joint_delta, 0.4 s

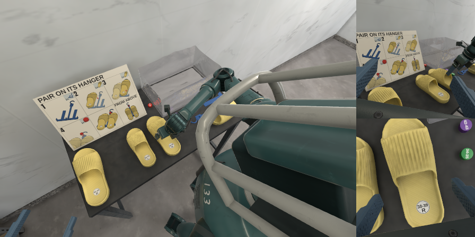R joints 69 40 -89 126 -132 95 107, 394 -145 106, 34 -14 -93, -37 -93 0, 104. L joints 10 28 37 108 -72 93 -55, 417 323 313, 48 -87 -7, -87 -47 -12, 110. Torso joints 429. Base. Camera 151 150 830, 29 -46 -84, -81 -58 4

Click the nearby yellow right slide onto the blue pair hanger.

R487499491492482488499500
